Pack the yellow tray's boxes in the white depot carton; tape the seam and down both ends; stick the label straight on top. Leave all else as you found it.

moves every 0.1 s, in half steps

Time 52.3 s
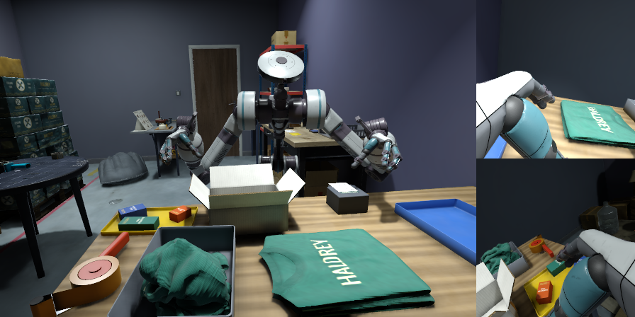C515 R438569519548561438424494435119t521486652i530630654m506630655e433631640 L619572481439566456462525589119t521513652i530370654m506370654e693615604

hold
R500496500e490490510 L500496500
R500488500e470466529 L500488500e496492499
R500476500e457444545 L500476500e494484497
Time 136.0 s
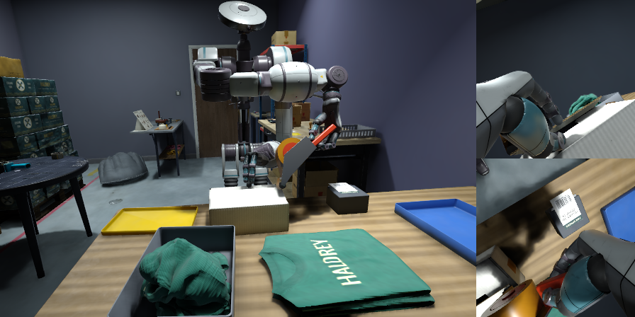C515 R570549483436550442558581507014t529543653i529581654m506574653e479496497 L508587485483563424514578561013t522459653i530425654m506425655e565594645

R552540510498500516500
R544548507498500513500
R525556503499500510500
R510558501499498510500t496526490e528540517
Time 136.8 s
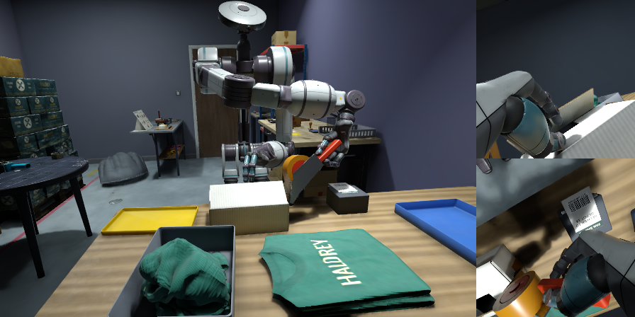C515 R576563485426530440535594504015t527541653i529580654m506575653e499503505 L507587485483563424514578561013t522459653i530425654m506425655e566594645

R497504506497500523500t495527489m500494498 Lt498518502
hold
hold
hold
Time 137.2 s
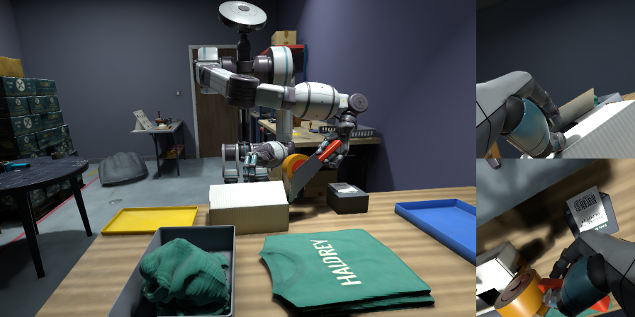C515 R576563485425526440530595504015t527541653i530580654m506575653e503503507 L508587485483563424514578561014t522459653i530425654m506425655e566594645

Rt494528489 Lt497518503
R496496501499500507500
R491490506499500510500 L497514503
R490484510498500513500t493528489 Lt497518503
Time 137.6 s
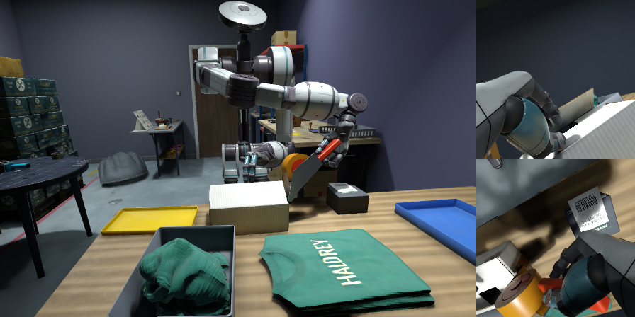C515 R576562486425525439529596504016t527541653i529580654m506575653e503502507 L507587485483563424514578561013t521459653i530425654m506425655e566594645

R490482510497502514500
R490496507497502514500
R490518501t492528489 Lt498518502
R490536499
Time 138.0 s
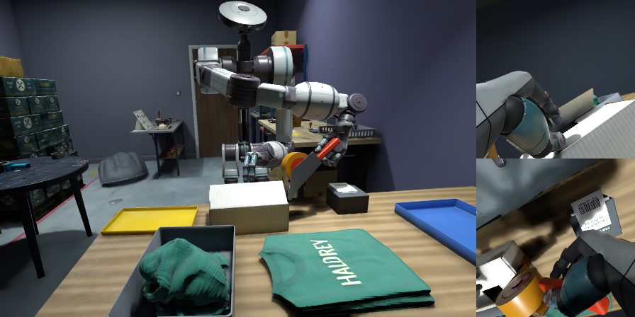C515 R576563488425523439527596504016t526541653i529581654m506576653e504502507 L507587485483563424514578561013t521458653i530425654m506425655e565594645

R490542496e513534516
R483526494500504503500e493528504
R469502491503502489500t491527488
R456476487503502475500
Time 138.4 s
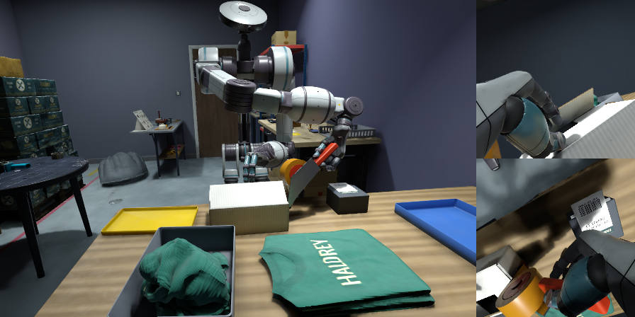C515 R573566487427530439535594505016t525541653i529581654m506576653e499507506 L508587485482563424514578561013t522458653i530425654m506425655e565594645

R449466486503502469500
R452466486504504468500
R455466486506502466500e400482467
R456468487504502465500e396482471 Lt499518503
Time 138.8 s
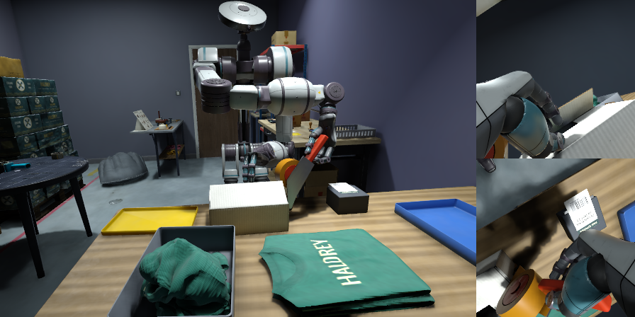C515 R565560485437551441558581508017t522540653i530579654m506577653e478506499 L507587485482563424514578561013t521458652i530425654m506425655e566594645

R458466486503502463500
R472462488506502463500
R490452487504502465500t496528489i500484495
R504430490503502472500
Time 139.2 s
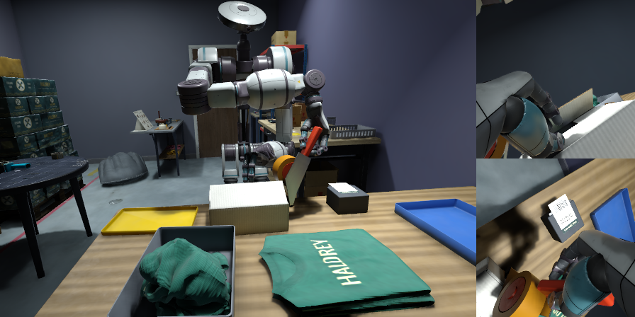C515 R561553483452567443577563510017t518541653i530578654m506579654e459506496 L507587485483563424514578561013t520459653i530425654m506425655e566594645

R509404494 L500514503500500500500t500518503
R507396499
R507412501t500528490m501489496 Lt500518503
R503446500500500503500
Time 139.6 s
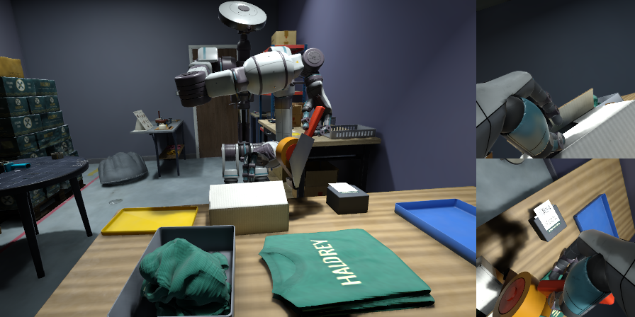C515 R563535483455569444580560510017t518541653i531578654m506579654e458499495 L507587485482563424514578561013t521458653i530425654m506425655e565594645

R501474499 Lt500518503
hold
Rt502528489 Lt501519504
hold
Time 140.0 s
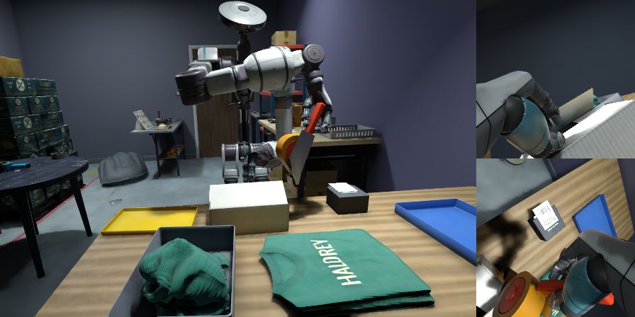C515 R563534483455569444579560510017t518541653i531578654m507579654e459498494 L507587485483563424514578561012t521458653i530425654m506425655e565594646

R500498500497500503500
hold
R500486492500504503500t503528490e506480497 L499510499t501523502i500497500m500497500
R502464482503508503500e507446493 L500506497501502499500t501528501i500493500m500494500
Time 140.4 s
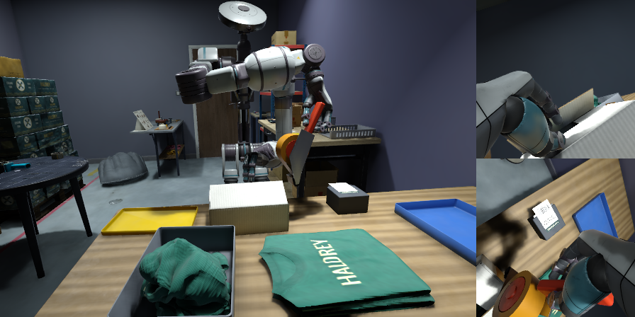C515 R563532482453569445579561509017t519541653i531578654m507579654e459497494 L507587485483563424514578561015t522459653i530424654m506423655e565594646

R502434465503516503500e510410490 L500500497t501533501i500490500m500491500
R502414453504522504500e511382492 L500498497t501536500i500489500m500490500
R483412452504524504500e500400494 L499498499t500538499i500489500m500489500
R452426457503518506500e469428497 L499502499t500540497i500489500m500489500
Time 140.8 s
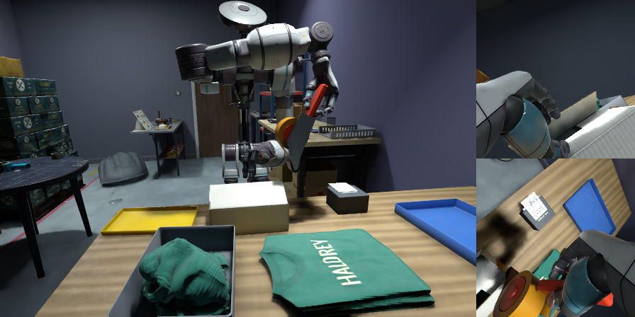C515 R561516474445569453579562499017t520541653i531578654m507579654e461477493 L508584483482562424514578560044t524475653i530410654m506410655e567594643

R421458468501512504500e432440497 L497506500t499540496i500489500m500489500
R401480477t503528489e409452499 L497508497t499539496i500490500m500490500
R395494485499502504500e402476504 L497510497t499534496m500493500
R395502488500500506500e404498508 L499512496t494530496
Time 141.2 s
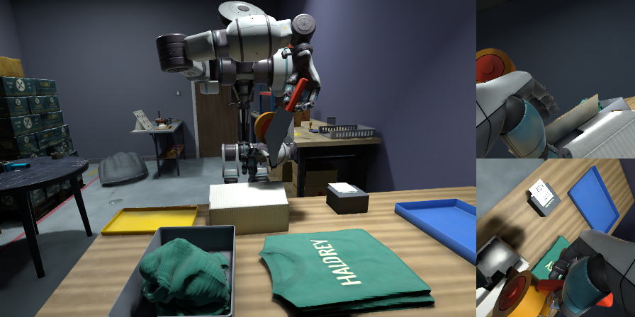C515 R541513470442569455578563497017t520541653i531579654m507578654e445469493 L507582483482562424514578561065t522484652i530399654m506398655e568594641

R398500488e405502512 L500512497t500526497
R398500488500500506500e405500515 L501510496t501525497
R397500489e408502518 L506510489t497520497
R397502489500500506500e408502521 L511508477503502497500t503517497
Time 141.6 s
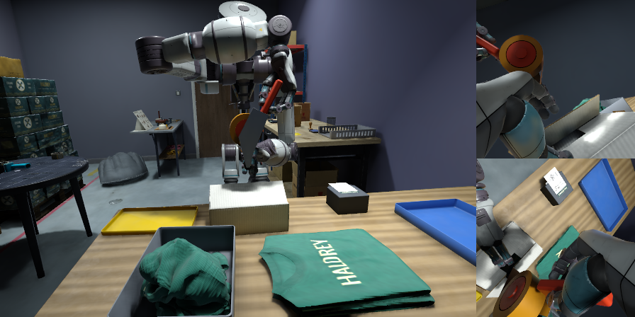C515 R520513468441567455576564497017t520541653i531579654m507578654e425470495 L508581481482563425514578561071t525489651i530398654m506398655e569595639

R408502489500502506500e418502522 L517506466t500512497
R425506490t504528489e433502521 L522506456503500497500t494508498
R442512493e448504518 L523506455t492506499
R449514497501500504500e455506517 L523502458501500499500t498506500
